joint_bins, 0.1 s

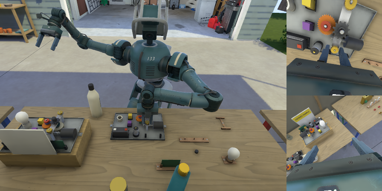R joints 109 85 -58 100 -88 94 -169, 426 -467 408, 72 7 -69, 10 -100 0, 110. L joints 85 51 -86 124 -92 93 -74, 368 176 82, 0 1 -100, -54 84 0, 31. Torso joints 320. Base. Camera 917 448 743, -69 -38 -61, -49 87 2

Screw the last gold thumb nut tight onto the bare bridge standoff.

128 128 128 128 128 128 128 255 127 127 129 127 128 130 169 72 128 128 128 128
